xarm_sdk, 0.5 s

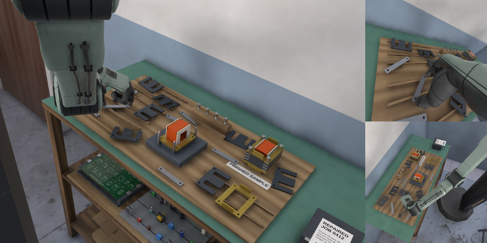R 556 423 46, 9 10 -99, 71 -71 -1, 50, tips 20 9 149, 20 104 150, 8 52 90, -13 48 80. Base. Camera -172 -339 744, 68 44 -59, 59 -80 9
arm.set_servo_cartesian([556.3, 423.1, 45.9, -179.6, -8.0, 44.8])
arm.set_gripper_position(372)
arm.move_thumb(19.9, 8.7, 148.8)
arm.move_index(19.9, 104.0, 150.0)
arm.move_middle(7.8, 52.4, 90.0)
arm.move_ring(-13.5, 48.3, 80.1)
base.move(0.0, 0.0, 0.0)

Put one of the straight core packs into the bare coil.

arm.set_servo_cartesian([555.8, 421.4, 29.6, -179.8, -8.0, 45.3])
arm.set_gripper_position(374)
arm.move_thumb(19.8, 8.5, 148.8)
arm.move_index(18.9, 104.3, 149.9)
arm.move_middle(7.8, 53.1, 89.6)
arm.move_ring(-14.2, 48.3, 79.7)
